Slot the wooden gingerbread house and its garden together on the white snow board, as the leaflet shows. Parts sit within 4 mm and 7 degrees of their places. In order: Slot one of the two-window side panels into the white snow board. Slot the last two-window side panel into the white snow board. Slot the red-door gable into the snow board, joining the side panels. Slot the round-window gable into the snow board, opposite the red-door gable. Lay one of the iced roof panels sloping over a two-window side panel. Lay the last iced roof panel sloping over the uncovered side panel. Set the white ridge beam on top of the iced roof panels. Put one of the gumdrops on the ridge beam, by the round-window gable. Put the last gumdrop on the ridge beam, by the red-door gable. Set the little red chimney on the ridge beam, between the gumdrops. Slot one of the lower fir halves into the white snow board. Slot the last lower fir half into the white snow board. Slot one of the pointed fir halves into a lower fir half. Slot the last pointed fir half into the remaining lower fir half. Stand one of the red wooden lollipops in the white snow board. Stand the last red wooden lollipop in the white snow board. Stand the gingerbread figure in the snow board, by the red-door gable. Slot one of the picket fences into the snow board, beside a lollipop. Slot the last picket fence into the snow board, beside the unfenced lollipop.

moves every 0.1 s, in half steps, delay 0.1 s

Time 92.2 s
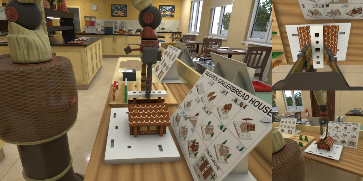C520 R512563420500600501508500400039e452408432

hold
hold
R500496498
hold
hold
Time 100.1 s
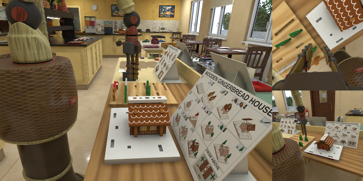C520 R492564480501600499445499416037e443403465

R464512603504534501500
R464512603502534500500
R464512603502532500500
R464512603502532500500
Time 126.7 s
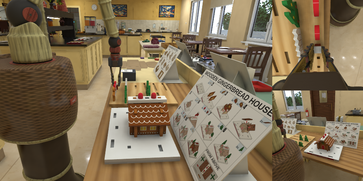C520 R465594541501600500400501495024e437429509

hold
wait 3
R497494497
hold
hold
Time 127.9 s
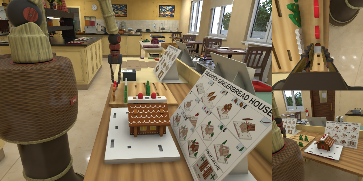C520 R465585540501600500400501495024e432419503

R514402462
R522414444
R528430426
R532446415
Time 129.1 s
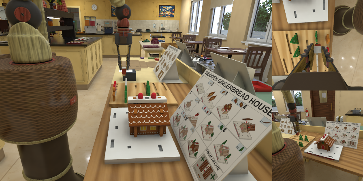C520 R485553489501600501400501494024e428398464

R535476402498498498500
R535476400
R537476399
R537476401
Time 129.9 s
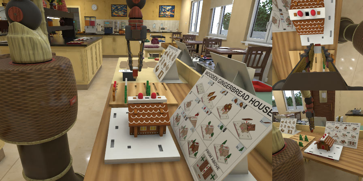C520 R501543447501600500400501493024e430396445

R537478399
R536484404
R530508415
R524536433
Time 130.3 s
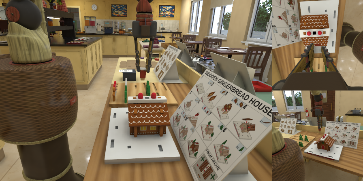C520 R509540426501600500400501492024e435399437

R514554462
R505556485
R499542496
R496522501
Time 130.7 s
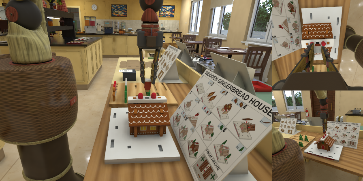C520 R512552418500600500400500492024e443405433

R496506501
hold
hold
hold
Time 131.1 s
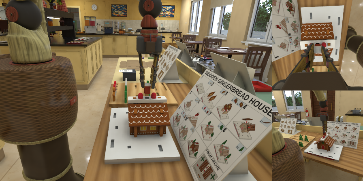C520 R512554419501600499400501492024e443405433

hold
R498502500500498498500
R498508500497498497500
R496510501
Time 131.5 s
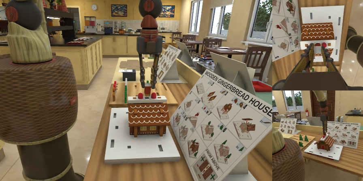C520 R512554419502600499400501491024e444406434

R496510499
R498516498
R500518498
R498512498
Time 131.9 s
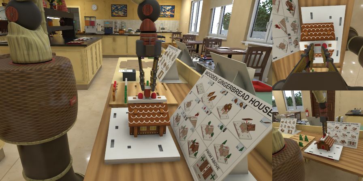C520 R512557419502600498400502491024e445407433

hold
hold
R498500498500500500516
hold
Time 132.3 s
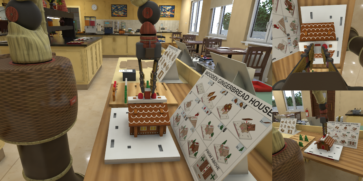C520 R512559419502600498400502491024e446408433

hold
hold
hold
hold
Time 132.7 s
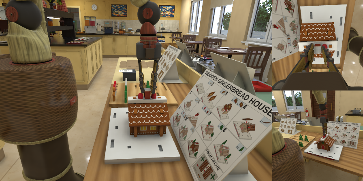C520 R512560419502600498400502491035e446408433

hold
hold
R498496500
hold
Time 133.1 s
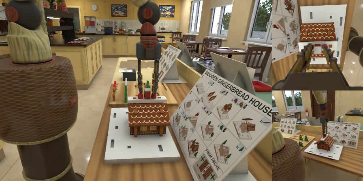C520 R512559419502600498400502491040e446408433

hold
hold
R497464503
R492436512500500500487
R481440541
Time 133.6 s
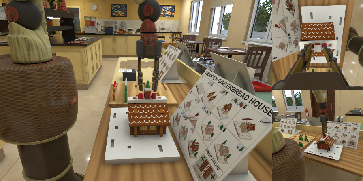C520 R512553420502600498400502491040e442404435

R468466575
R461494593502502502500
R462516597
R462526597
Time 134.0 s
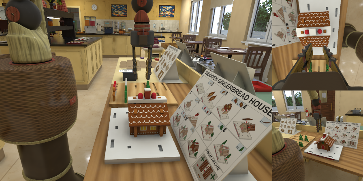C520 R505551439502600498400502492029e436400443

R462524597
R458524598502502502500
R458522598
R460522595504502501500
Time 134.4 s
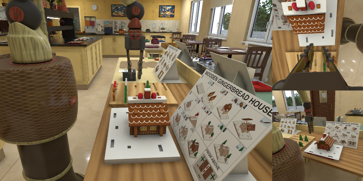C520 R497556461502600498400501493027e436401454

R460524595
R462526595
R463530592502502502500
R467546579
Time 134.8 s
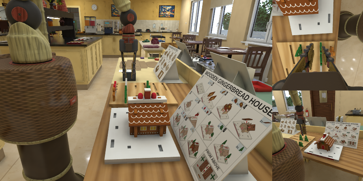C520 R489563482501600499400501494027e436404465

R473564561
R485570534
R492566512504502499500
R497540503
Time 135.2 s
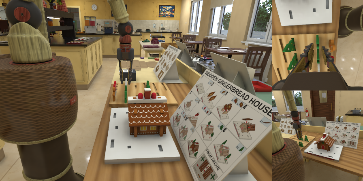C520 R485577491500600499400500495027e444413473

hold
hold
hold
R498520498
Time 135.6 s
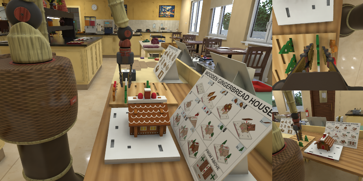C520 R485579491501600500400501495027e444414473

R500542498
R499554496
R499552496
R495550495
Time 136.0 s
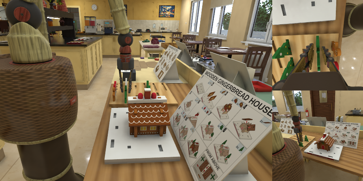C520 R485590491500600500400500495027e451423476

R495542497
R495524497
hold
hold
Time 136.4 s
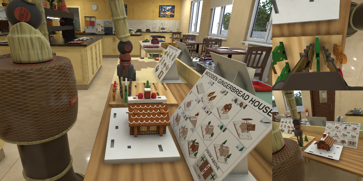C520 R485596490501600500400501495027e454428477

R498496498500500500472
hold
hold
hold
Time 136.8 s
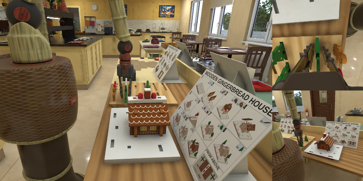C520 R485596490501600500400501495027e454428477

hold
hold
hold
hold
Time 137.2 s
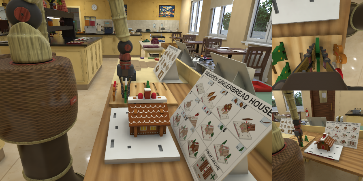C520 R485596490501600500400501495011e454428477

hold
hold
hold
hold
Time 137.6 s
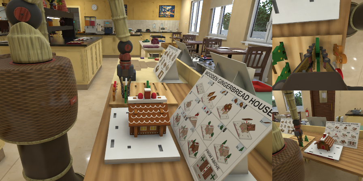C520 R485596490501600500400501495011e454428477

R498464498
R498430498
R498404498
R497396497
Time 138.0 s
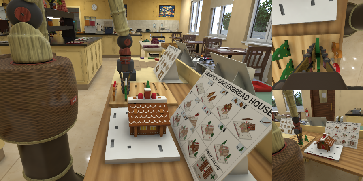C520 R485584490501600500400501495011e447418474

R502392491
R506394482
R513398466
R518406451
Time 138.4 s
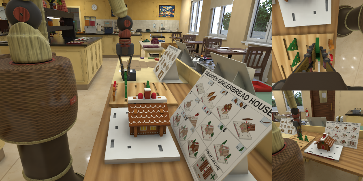C520 R486562487501600501400501495011e434403466

R522420434
R527436418
R531454409498498500500
R533470402498498500500
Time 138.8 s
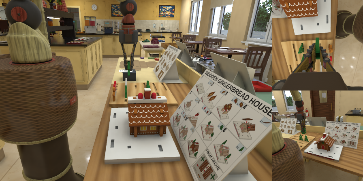C520 R492548470501600501400501495011e427397456

R534480398
R536486397
R534488398
R534488396498498498500
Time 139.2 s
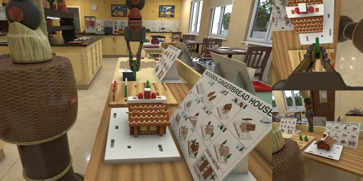C520 R500545449500600501400500494011e430397447

R534488396
R534488396
R536488396
R534488396
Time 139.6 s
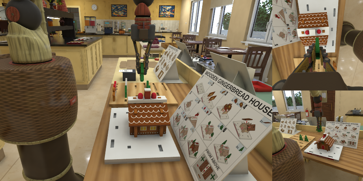C520 R508543426501600501400501493011e434399438

R534488398498498500500
R534490398
R534498398
R533508402
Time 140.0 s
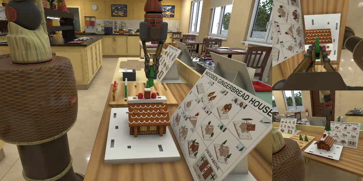C520 R516541404500600501400500493011e440403428

R529524409
R525540421
R519558438498498498500
R514570454
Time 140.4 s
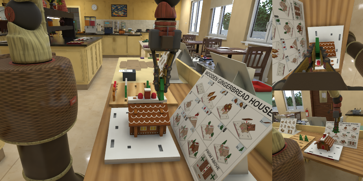C520 R522550387500600501400500492011e449412418

R507576470
R504578483
R501578494
R500576498
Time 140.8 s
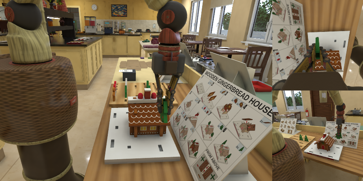C520 R524568382500600500400500492011e457423412

R496576501
R497576503
R497570503
R497560503
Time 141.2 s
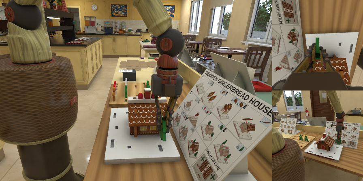C520 R524585382500600500400500492011e463434410

R498538502
R498520502
R498506500
hold
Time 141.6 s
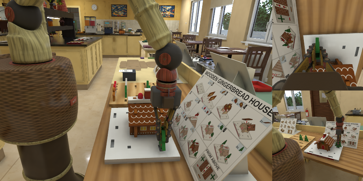C520 R524591382500600500400500492011e465438409

hold
R498496502
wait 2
R498496502
R497496505
hold
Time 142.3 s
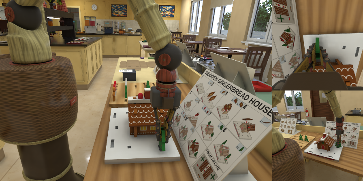C520 R524591383500600500400500492011e465438409

hold
hold
R498502500
R496506499
R496508499
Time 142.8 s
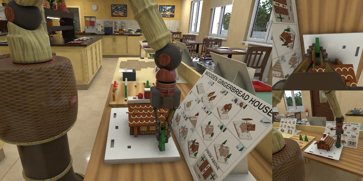C520 R524592383500600500400500492011e466439409

R498508500
R498512502
R498516502
R498510502
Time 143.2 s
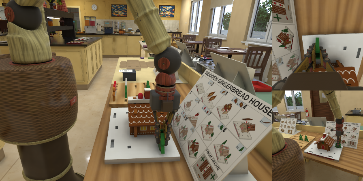C520 R524595382500600500400500492011e467441408

hold
hold
R498500500500502500516
hold
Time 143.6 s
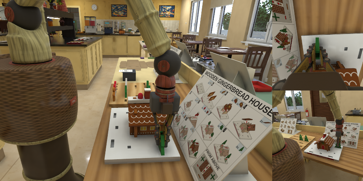C520 R524596382500600500400500492011e467442408

hold
hold
hold
hold
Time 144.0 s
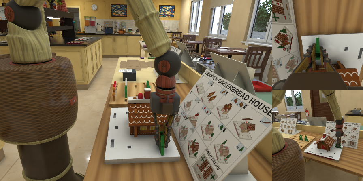C520 R524596382500600500400500493019e467442408

hold
R497494503
hold
hold
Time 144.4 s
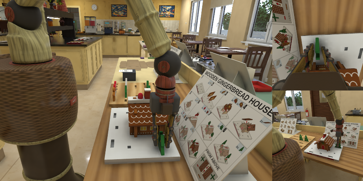C520 R524596382500600500400500493027e467442408

hold
R498466500
R498430500
R498404500
R497396505
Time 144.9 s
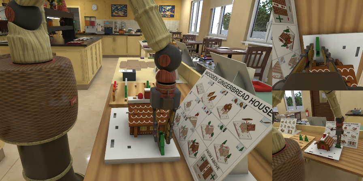C520 R524587382501600500400501493027e462433410

R498392509
R496394517
R489400535
R483410553
